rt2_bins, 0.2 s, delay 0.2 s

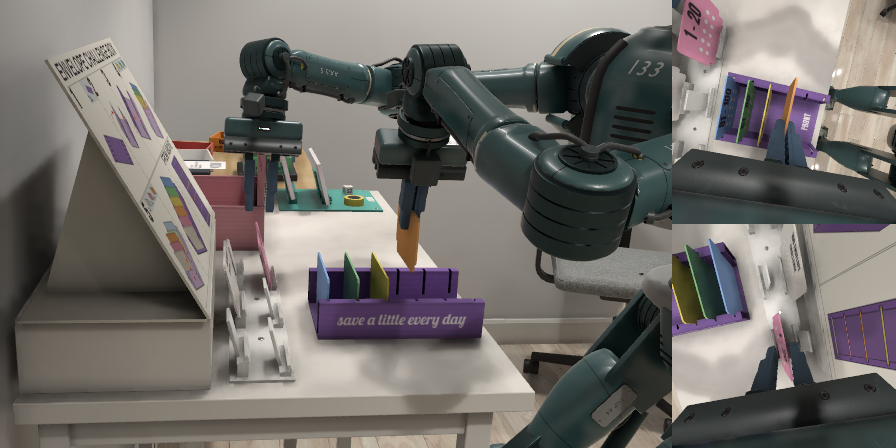R 584 -128 126, 4 27 -96, 100 1 4, 18. L 393 10 144, 1 -32 -95, -100 0 -1, 2. Base. Camera 630 999 414, -13 -95 -27, -99 13 4

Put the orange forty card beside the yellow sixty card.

0 128 128 128 128 128 128 212 128 129 116 128 129 129 255 128 128 128
